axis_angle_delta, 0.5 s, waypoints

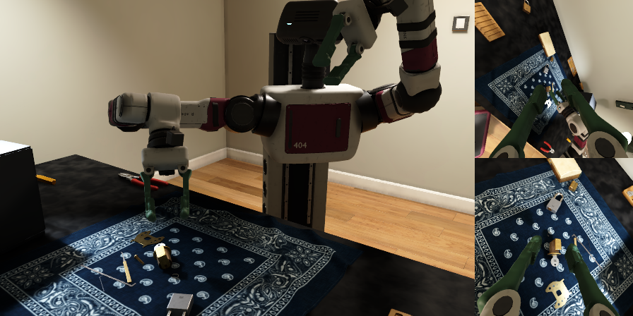R 461 -396 105, 62 2 -79, 3 -100 0, 43. L 495 -115 363, 49 -59 -65, 33 -56 76, 28. Camera 1160 -351 427, -95 12 -30, 12 99 -1

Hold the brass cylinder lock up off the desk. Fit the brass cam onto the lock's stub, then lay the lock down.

done
